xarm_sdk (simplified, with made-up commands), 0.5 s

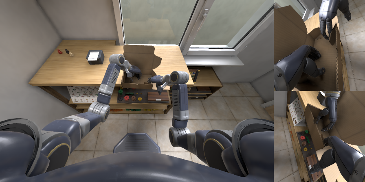R 471 -124 821, 0 0 -100, 75 66 0, 96, tips 15 -12 123, 21 104 125, 4 106 125, -13 106 122, -28 104 102. L 558 14 819, -2 5 -100, -47 88 5, 42, tips 15 -19 124, 21 -76 125, 4 -75 125, -13 -76 122, -28 -77 109. Base. Head 0 58. Camera 98 0 1377, 53 0 -85, 0 -100 0
right.set_servo_cartesian([471.3, -123.7, 820.6, -179.9, -0.1, 131.1])
right.set_gripper_position(850)
right.move_thumb(14.7, -12.1, 123.0)
right.move_index(21.2, 103.9, 124.8)
right.move_middle(4.0, 106.4, 125.1)
right.move_ring(-12.6, 106.4, 121.9)
right.move_little(-28.1, 104.2, 102.3)
left.set_servo_cartesian([558.1, 14.5, 818.9, 177.2, 0.3, -152.2])
left.set_gripper_position(370)
left.move_thumb(14.9, -18.6, 124.1)
left.move_index(21.0, -75.6, 125.4)
left.move_middle(3.7, -75.1, 125.5)
left.move_ring(-12.6, -75.6, 122.0)
left.move_little(-27.6, -77.4, 108.9)
base.move(0.0, 0.0, 0.0)
head.move(0.0, 58.0)

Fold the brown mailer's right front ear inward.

right.set_servo_cartesian([494.2, -168.0, 885.3, -192.2, -0.6, 137.3])
right.move_thumb(14.8, -12.1, 123.2)
right.move_index(21.2, 106.9, 123.8)
right.move_middle(4.0, 106.6, 125.1)
right.move_little(-28.0, 104.3, 102.8)
left.set_servo_cartesian([556.3, 16.2, 804.1, 175.2, 0.0, -152.0])
left.set_gripper_position(436)
left.move_thumb(15.0, -19.0, 124.1)
left.move_index(21.6, -89.5, 125.9)
left.move_middle(3.3, -75.6, 125.9)
left.move_ring(-12.6, -74.9, 121.9)
left.move_little(-27.8, -77.0, 108.9)
head.move(-0.1, 57.9)
